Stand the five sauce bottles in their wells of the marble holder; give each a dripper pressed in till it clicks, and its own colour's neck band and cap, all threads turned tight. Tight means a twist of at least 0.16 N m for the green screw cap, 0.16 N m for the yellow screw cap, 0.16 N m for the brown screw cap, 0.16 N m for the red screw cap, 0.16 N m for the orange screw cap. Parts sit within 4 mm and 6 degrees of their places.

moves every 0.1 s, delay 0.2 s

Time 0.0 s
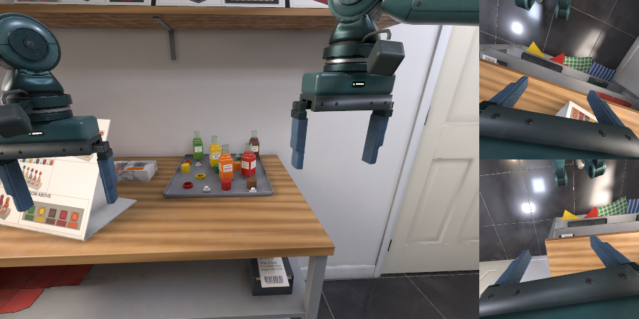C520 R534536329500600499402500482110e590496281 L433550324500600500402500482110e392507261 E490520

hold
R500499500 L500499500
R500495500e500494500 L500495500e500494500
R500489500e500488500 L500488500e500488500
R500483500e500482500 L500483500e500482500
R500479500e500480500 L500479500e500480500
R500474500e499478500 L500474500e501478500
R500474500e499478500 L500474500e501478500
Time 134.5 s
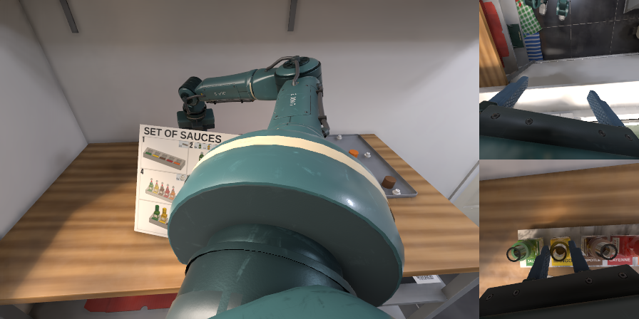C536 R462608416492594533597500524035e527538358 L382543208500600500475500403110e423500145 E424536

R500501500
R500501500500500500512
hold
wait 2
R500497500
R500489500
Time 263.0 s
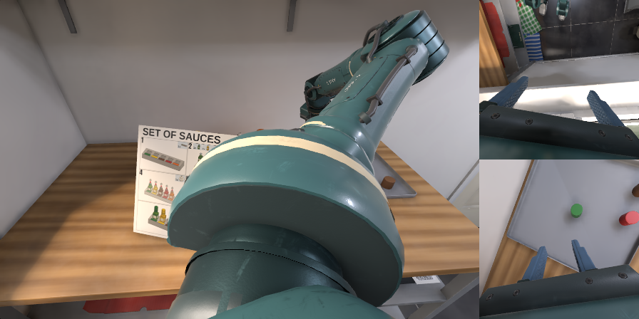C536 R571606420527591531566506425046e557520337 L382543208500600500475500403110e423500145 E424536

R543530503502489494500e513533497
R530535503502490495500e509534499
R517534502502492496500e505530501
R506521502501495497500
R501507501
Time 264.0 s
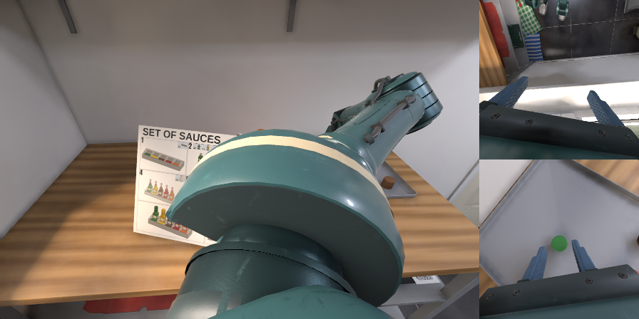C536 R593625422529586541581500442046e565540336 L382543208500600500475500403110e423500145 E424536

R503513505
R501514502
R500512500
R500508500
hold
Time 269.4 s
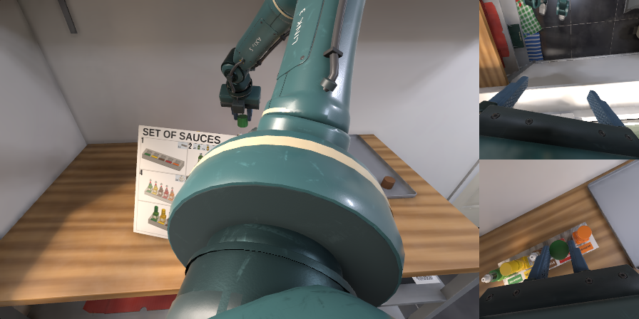C536 R499584413508586550599500485033e527491335 L382543208500600500475500403110e423500145 E424536

R441494494500493500500
R442494493500494500500
R442495492500494501500
R442498492500493501500
R443503493500493501500
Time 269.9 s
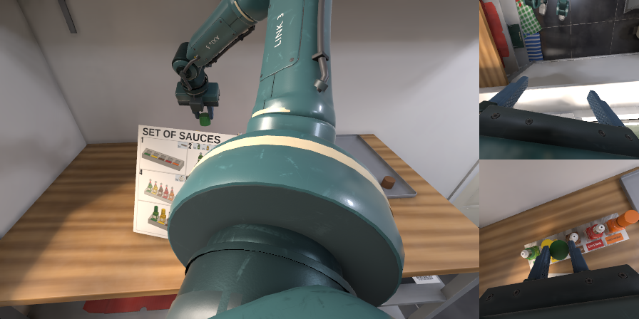C536 R468581410503586550600499496033e517494340 L382543208500600500475500403110e423500145 E424536

R452513494500494500500
R464522496500495500500
R480525498500496501500
R493522500
R499513500
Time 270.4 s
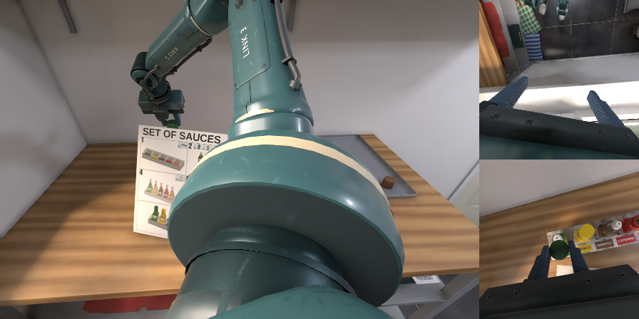C536 R444587407498586550600499506033e502499346 L382543208500600500475500403110e423500145 E424536

R500505500
hold
hold
R500500507
R500501514
R500503518
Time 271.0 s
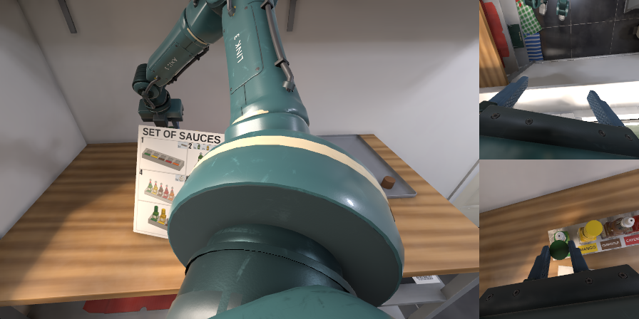C536 R443591407496586550600500507033e499502347 L382543208500600500475500403110e423500145 E424536

R500504517
R500506511
R499508504
R499509501
R500509500
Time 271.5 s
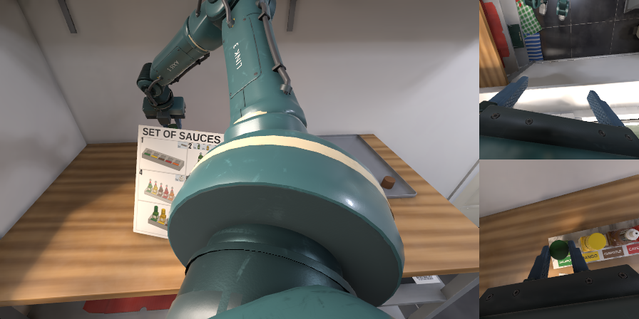C536 R443593414496587550600500507033e498507350 L382543208500600500475500403110e423500145 E424536

R500509500
R500509500
R500506500
hold
hold
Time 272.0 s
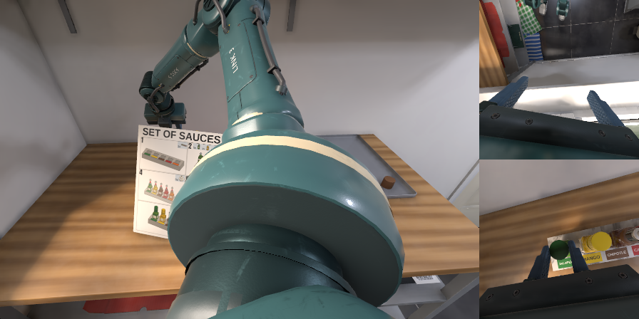C536 R443598414496586550600500507033e496509351 L382543208500600500475500403110e423500145 E424536

R501500500500515500500
R501501500499530500500
R500501500499537500500
R501501499500538500500
R502501500500538501500
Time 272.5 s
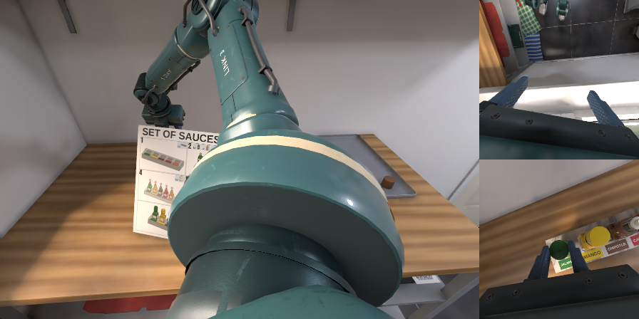C536 R443598414507586550599500487033e490509350 L382543208500600500475500403110e423500145 E424536

R502501499499537501500
R501502499499531501500
R501502499500524500500
R501502499500514500500
hold
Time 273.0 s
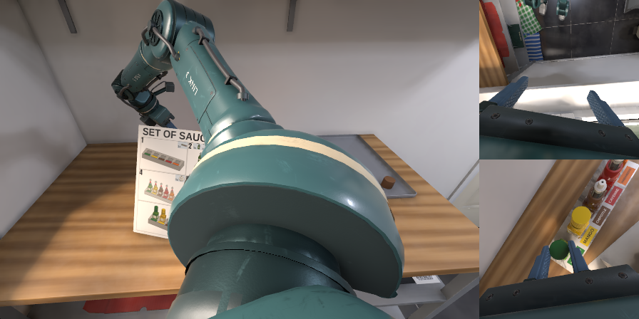C536 R444598414535587536571500430033e474518348 L382543208500600500475500403110e423500145 E424536

hold
R500500500500500500500
hold
hold
hold
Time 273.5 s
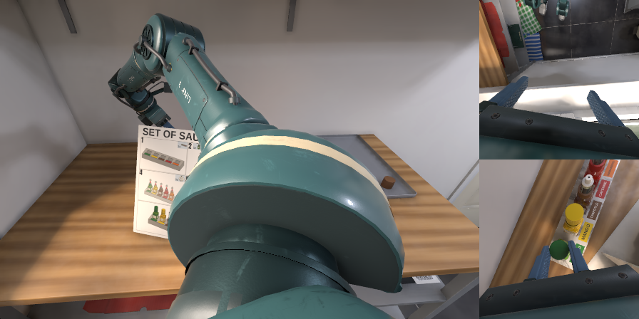C536 R444598414540586532561501421033e471521348 L382543208500600500475500403110e423500145 E424536

R500500501500500500511
hold
R500500500
hold
R500500500499498501500
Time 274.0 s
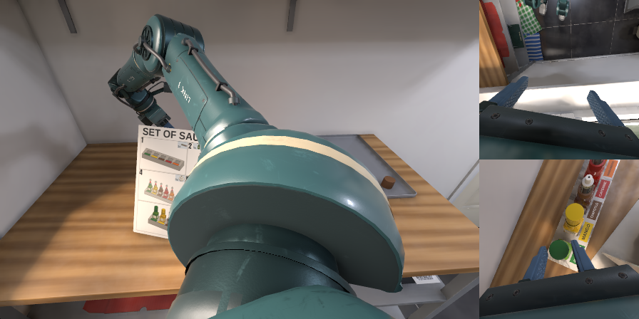C536 R444598414540586531561501421044e471521348 L382543208500600500475500403110e423500145 E424536

R501504502493481506500
R501508503486461511500
R501508501481451512500
R498504499479450510500e551517521
R498502498479451506500
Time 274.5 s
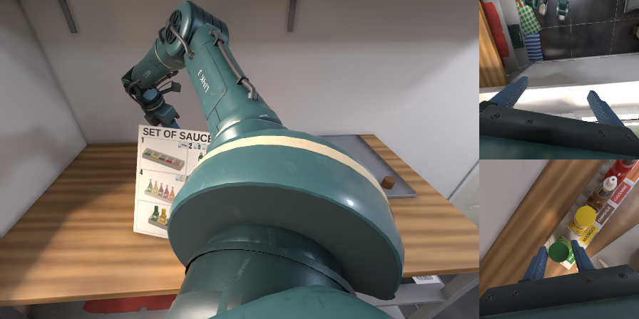C536 R444600414520594529585499447044e481518351 L382543208500600500475500403110e423500145 E424536

R499501499481451502500
R500501498484450499500
R500500498491445498500
R500500499498441498500
R501500500501439499500
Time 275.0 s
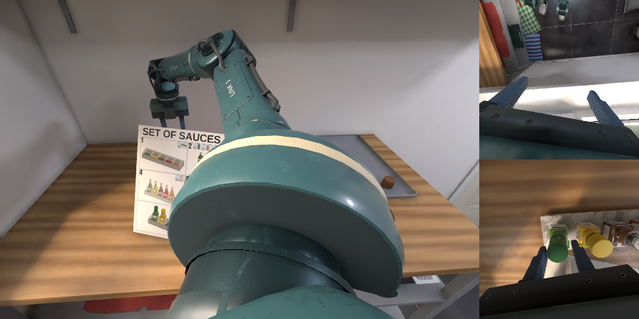C536 R443601413500600501594500533044e493528358 L382543208500600500475500403110e423500145 E424536

R501500500501439499500
R500501500500438500500
R499500500500438500500
R500500500501439500500
R500500500501442500500
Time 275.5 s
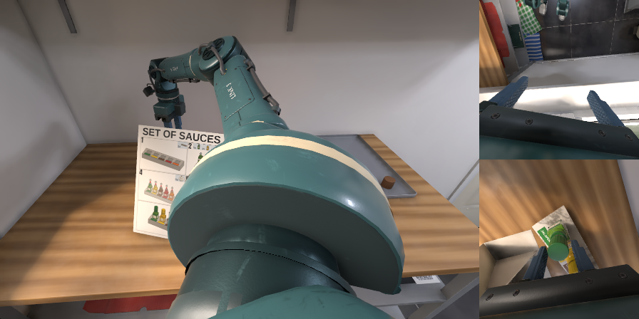C536 R443601413500600500514500599044e492530358 L382543208500600500475500403110e423500145 E424536

R500500500501450499500e503505501
R500500500501463499483
R500500500500480500500
R500500500500493500500
hold
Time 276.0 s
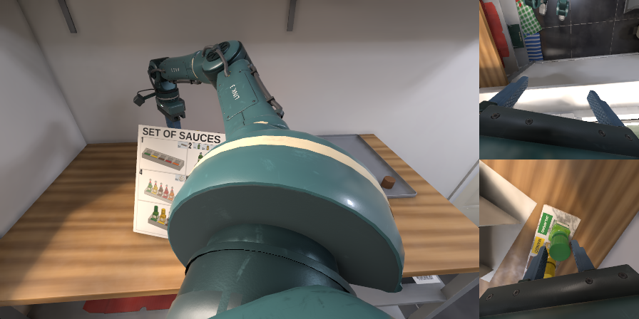C536 R443601413500600501434500575040e494532359 L382543208500600500475500403110e423500145 E424536

hold
hold
R501501500500508500500
R501501500500529500490
R500501500499549500500
R500501501499559500500
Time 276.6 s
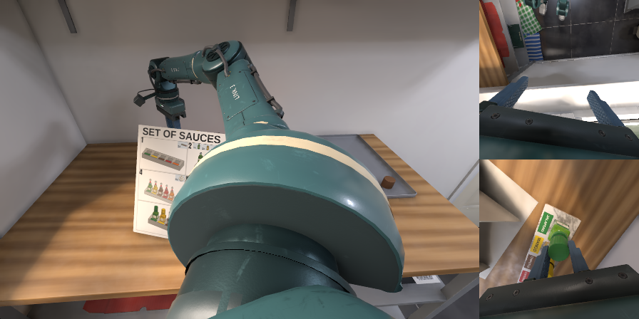C536 R443601413500600500435500576033e494532359 L382543208500600500475500403110e423500145 E424536

R500501501499561501500
R500501500500561501500
R500501500500561500500
R500501501500561500500e499499500
R500501501500561501500
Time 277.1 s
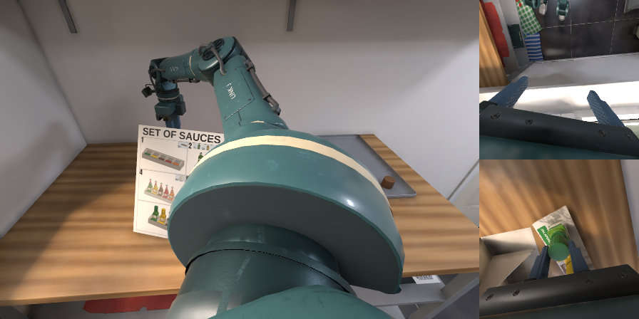C536 R443601413500600500528500596033e492530358 L382543208500600500475500403110e423500145 E424536

R500501501500561501500
R500501501500561500500
R500501502500560500500
R500501502500561500500
R500501501500561500500
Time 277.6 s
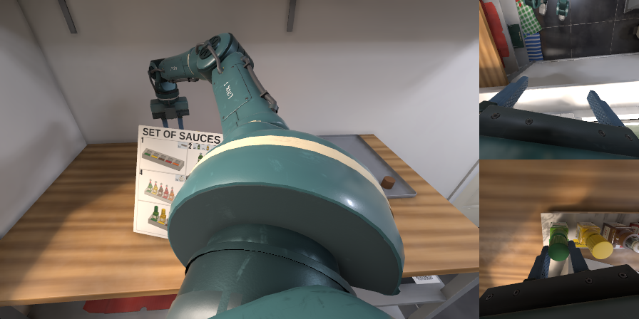C536 R443601413500600500598500520033e491529358 L382543208500600500475500403110e423500145 E424536

R501501501500561500500
R501501501500561500500
R500501501499561500500
R500501501499561500500e497499498
R500501500500561500500
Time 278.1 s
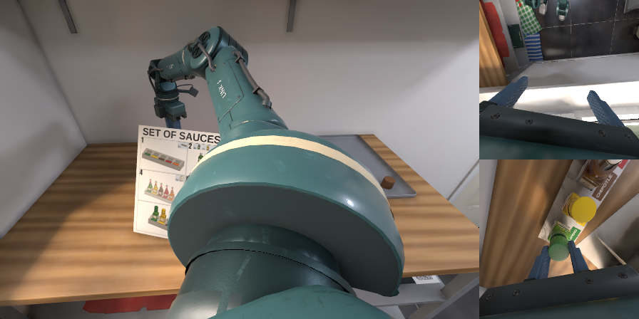C536 R443601413500600500563500422033e489526357 L382543208500600500475500403110e423500145 E424536

R500501500500560501500
R500501501500557500500
R500501501500549500500
R500501501500538500500
R500501501500520500500
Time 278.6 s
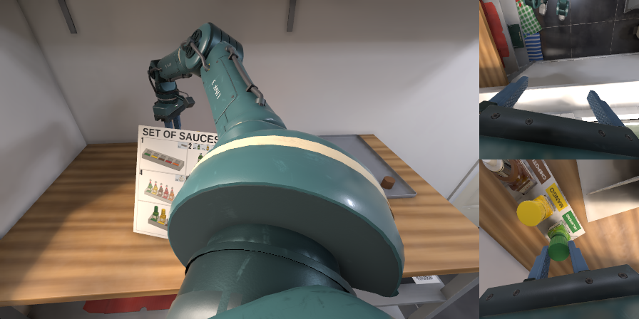C536 R443601413500600500463500407033e486525356 L382543208500600500475500403110e423500145 E424536

hold
hold
R500501500501500500511
hold
hold
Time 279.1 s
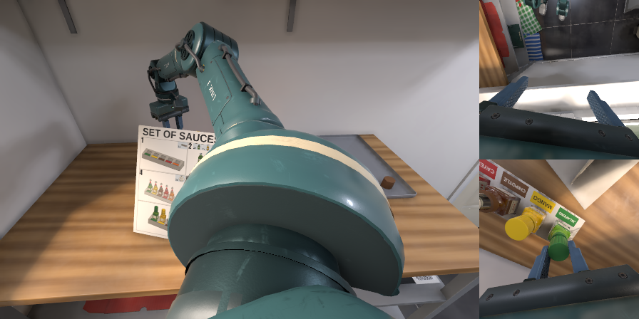C536 R443602413500600499433499426033e485525355 L382543208500600500475500403110e423500145 E424536

hold
R500499500500499500500
R500499500500482500500
R500500500501459500500
R500501500501444500500
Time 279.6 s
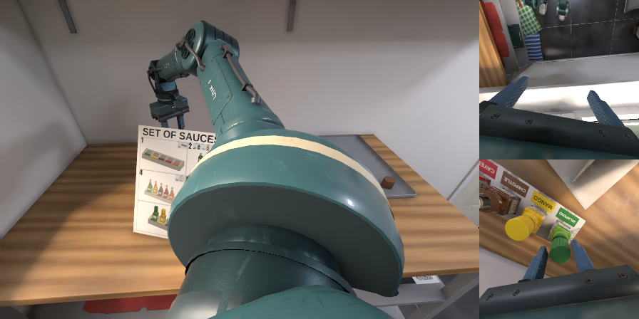C536 R443602413500600500435500424044e485524355 L382543208500600500475500403110e423500145 E424536

R500500500501440500500
R500500500501440499500
R500500500501439499500
R501500500501438499500
R501500501500438499500
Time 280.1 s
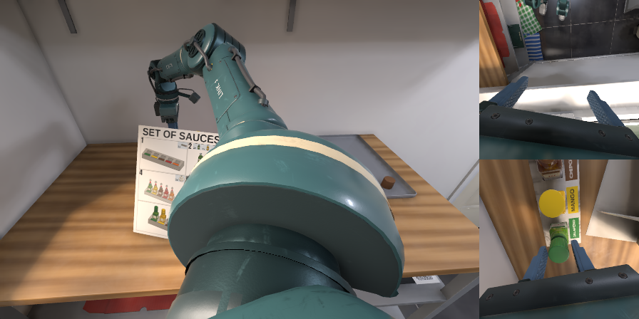C536 R443602413500600501528501404044e488525356 L382543208500600500475500403110e423500145 E424536

R500500500500439500500e506507503
R500501500501439500500
R500500500501439500500
R500500500501439499500
R500500500501439499500
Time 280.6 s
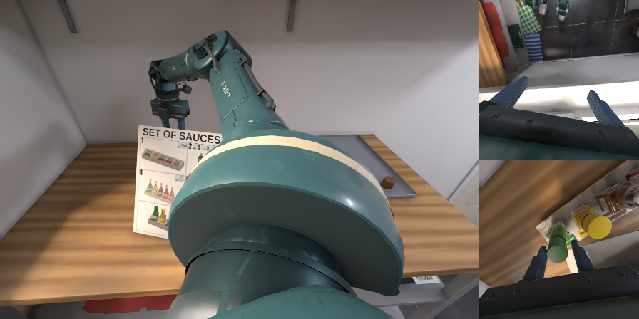C536 R443602413500600500598500482044e490528357 L382543208500600500475500403110e423500145 E424536

R500500500501440500500
R500500500500439500500
R500500500500439500500
R500500501501438499500
R500500500501439500500e505506502
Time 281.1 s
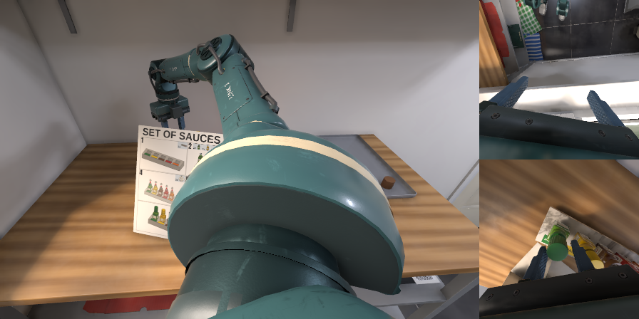C536 R443602413500600500562500578044e492530358 L382543208500600500475500403110e423500145 E424536

R500500500501446500500
R501500500500456500483
R500500500500472500500
R500500500500488500500
hold
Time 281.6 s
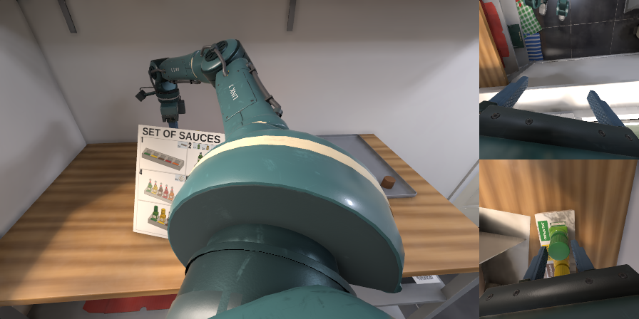C536 R443601413500600500474500596039e493531359 L382543208500600500475500403110e423500145 E424536

hold
R500501500500518500500
R500501500500541500490
R500501500500556500500
R500501500500560500500
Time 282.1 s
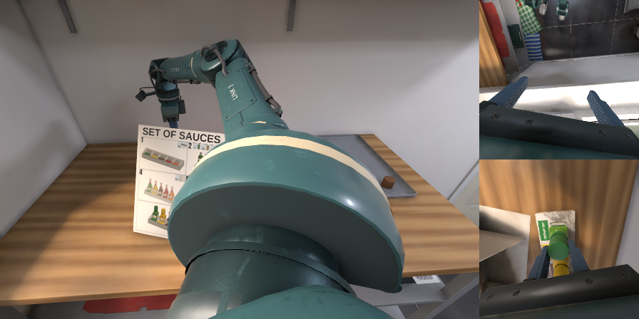C536 R443601413500600500485500599034e493532359 L382543208500600500475500403110e423500145 E424536

R499501501500562500500
R499501501499561500500e498500499
R500501502500561501500
R500501502500562501500
R500501501500562500500
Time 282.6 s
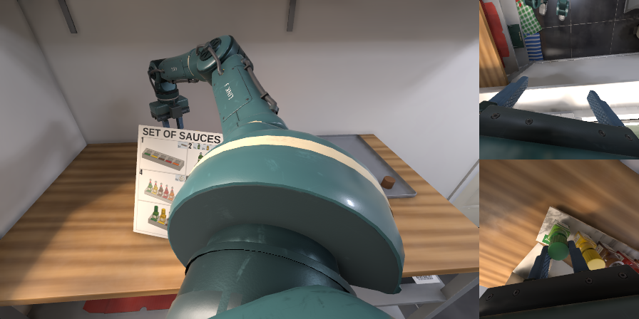C536 R443602413500600499579500561034e491530358 L382543208500600500475500403110e423500145 E424536

R500501501500561500500
R500501501500561500500
R501501501500561500500
R501501501500561500500
R501501501500562500500
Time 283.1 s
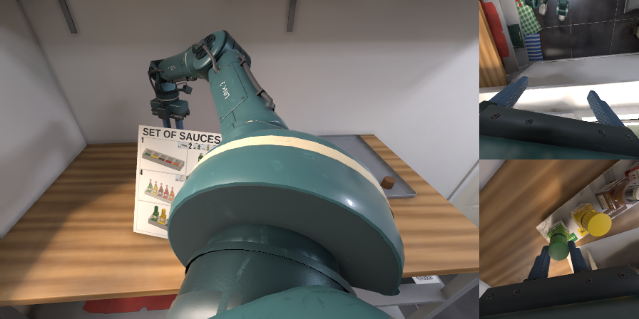C536 R443602413500600500590500457034e490528357 L382543208500600500475500403110e423500145 E424536

R500501501499561500500
R500501501499561500500
R500501501500561500500e496498499
R500501500500561500500
R501501501500555500500
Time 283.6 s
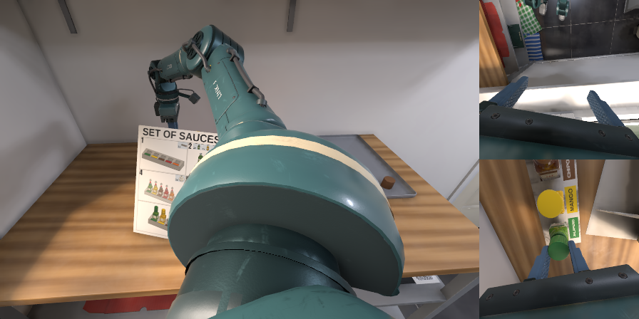C536 R443602413500600500504500400034e487526356 L382543208500600500475500403110e423500145 E424536

R500501501500544500500
R500501501500528500500
hold
R500501500501503500500
hold
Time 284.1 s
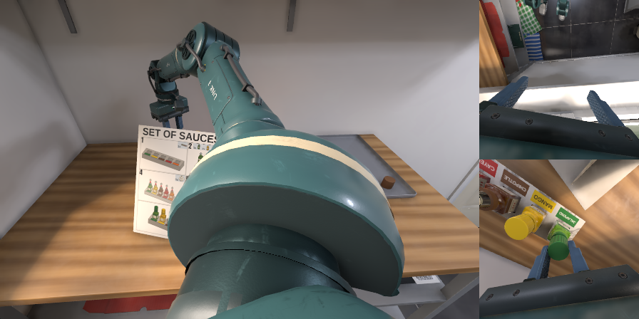C536 R443602413500600500434499425034e485525355 L382543208500600500475500403110e423500145 E424536

hold
R500501501500500500510
hold
hold
hold
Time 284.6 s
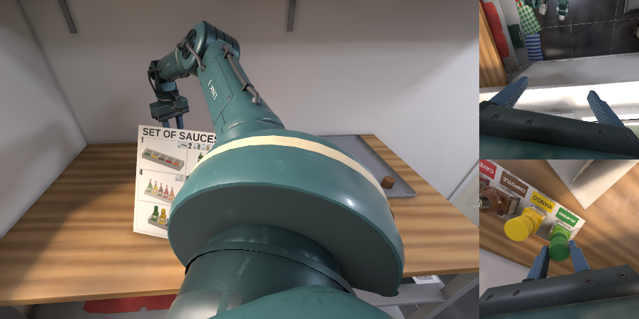C536 R443602413500600500433500426040e485524355 L382543208500600500475500403110e423500145 E424536

R500500500500499500500
R500500500501484500500
R500500500501462500500
R500500500501447500500
R501500500501443499500
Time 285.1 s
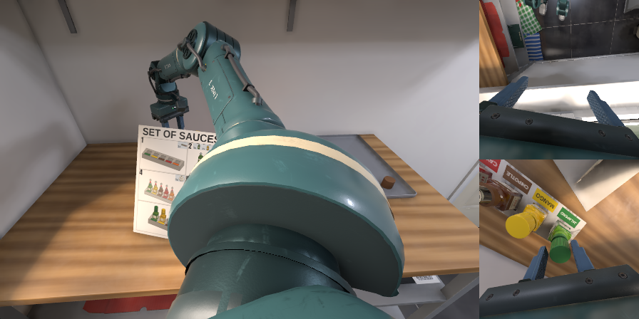C536 R443602413500600500445500416044e486525355 L382543208500600500475500403110e423500145 E424536

R500500500501443499500
R500500500500443499500
R500500500500443499500
R500500500501443500500
R500500500501444500500
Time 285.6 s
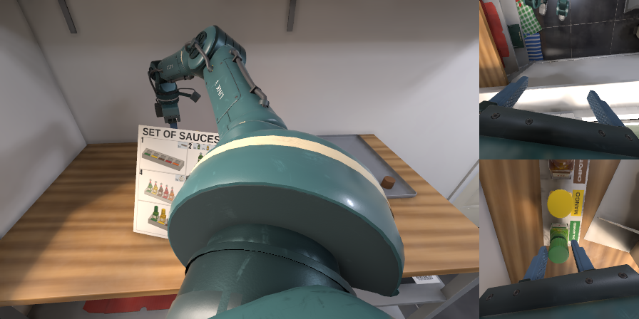C536 R443602413500600500542500409044e488526356 L382543208500600500475500403110e423500145 E424536

R501500500501443500500
R500500500501443499500e505506503
R500500500501444499500
R500501501501444500500
R500500500500442500500
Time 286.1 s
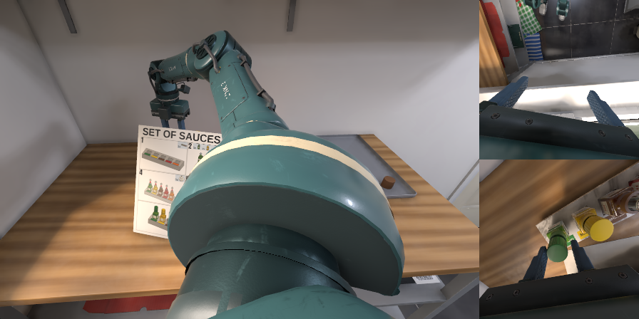C536 R443602413500600500599500487044e490528357 L382543208500600500475500403110e423500145 E424536

R500500500500443499500
R500500500501443499500
R500500500501443500500
R500500500501443500500
R500500500500450500500
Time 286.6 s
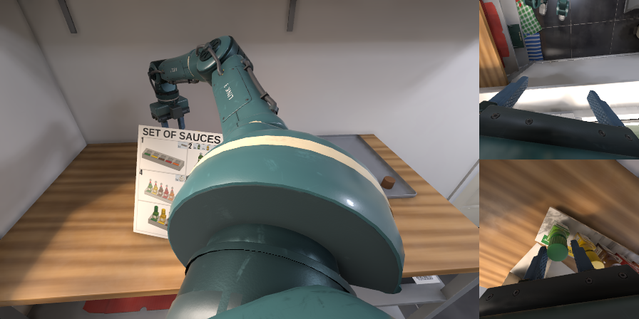C536 R443602413500600500563499578044e491530358 L382543208500600500475500403110e423500145 E424536

R500500500500459500484
R500500500500474500500
hold
R500500500500498500500
hold
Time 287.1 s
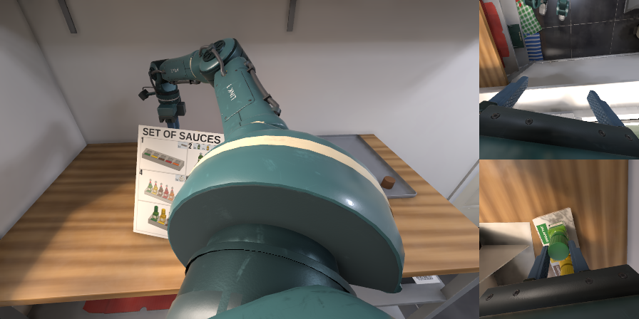C536 R443602413500600500497500600034e492531358 L382543208500600500475500403110e423500145 E424536

R500500500500516500500
R500500500500538500490e501500500
R500500500500552500500
R500500500499557500500
R500500501500557501500
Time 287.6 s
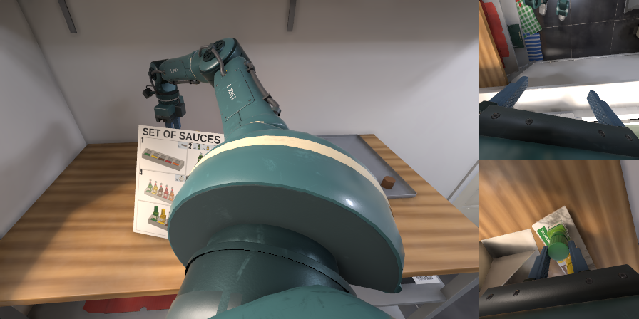C536 R443602413500600500530500595033e492531358 L382543208500600500475500403110e423500145 E424536

R500501501500557500500
R500501501500557500500
R500501501500557500500
R500501501500557500500
R500501501500557500500e499498499
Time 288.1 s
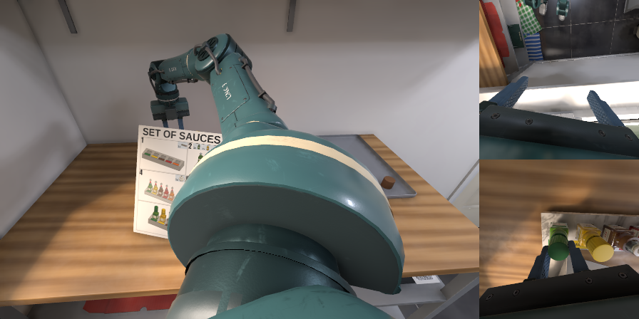C536 R443602413500600500597500524033e491529358 L382543208500600500475500403110e423500145 E424536

R500501501500556500500
R500501501500557501500
R500501501500557501500
R500501501500557500500
R500501501500557500500
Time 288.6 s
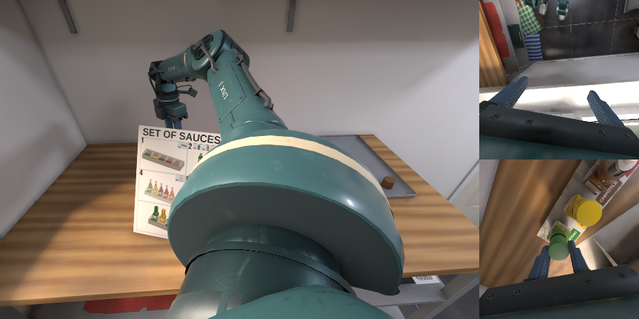C536 R443602413499600500572500430033e489528357 L382543208500600500475500403110e423500145 E424536

R501501501500557500500
R500501501500556500500
R500501501500557500500
R500501501500551500500
R500501501500541500500e498499499
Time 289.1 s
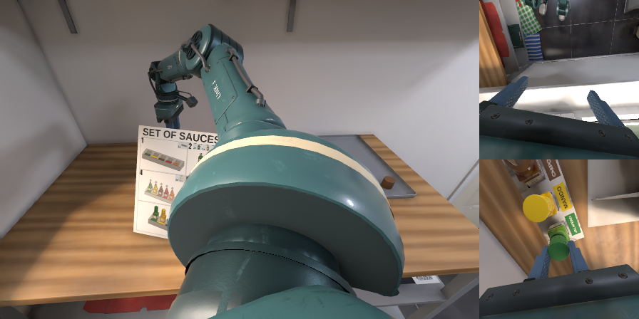C536 R443602413500600500478500402033e487526356 L382543208500600500475500403110e423500145 E424536

R501501501500526500500
hold
hold
R500501500501500499500
hold
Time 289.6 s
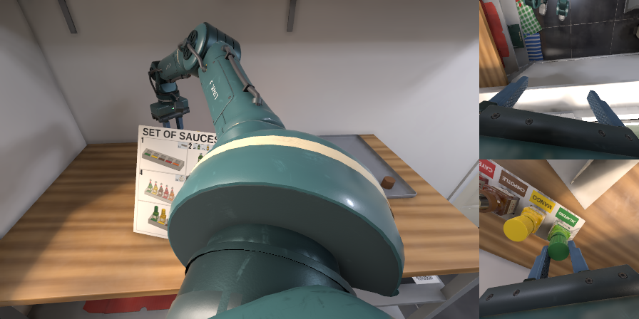C536 R443602413499600500433499425033e486525355 L382543208500600500475500403110e423500145 E424536

hold
R501501501500500500511
hold
hold
hold
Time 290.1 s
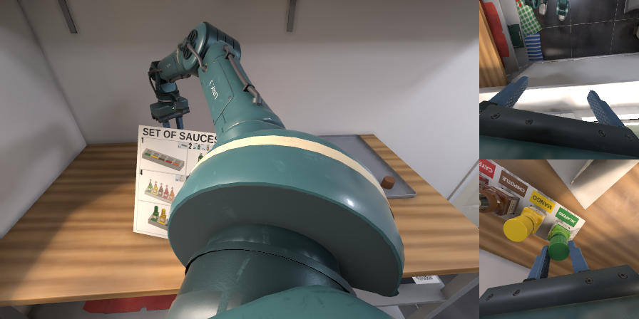C536 R444603413499600500433499426038e486525355 L382543208500600500475500403110e423500145 E424536

hold
R499500500501483499500
R499500500501460499500
R500500500500444499500
R501500500500440500500
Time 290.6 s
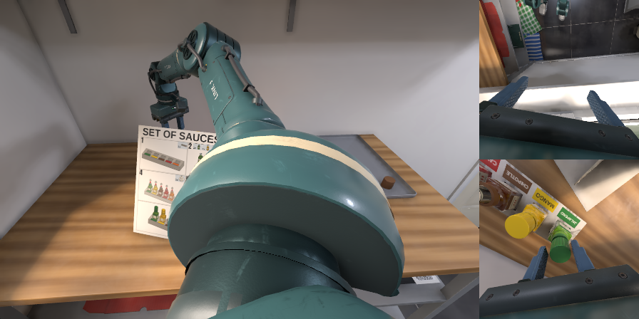C536 R443603413500600501446501416044e486525355 L382543208500600500475500403110e423500145 E424536

R500500500501440500500
R500500500501440500500
R500500500501440499500
R500500500501440499500
R500500500501440500500
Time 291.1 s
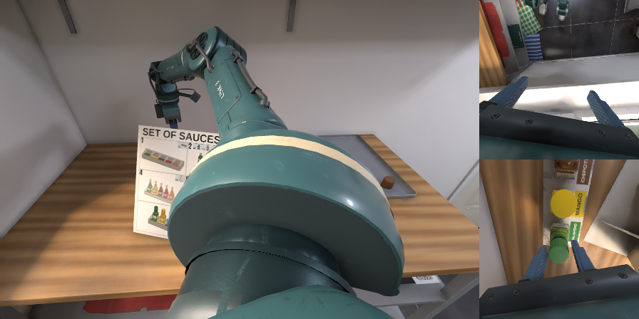C536 R443603413500600500547500412044e488527357 L382543208500600500475500403110e423500145 E424536

R501500500500440500500
R500500500500440499500e505508502
R500500500501439499500
R500500501501440500500
R500500500501440500500
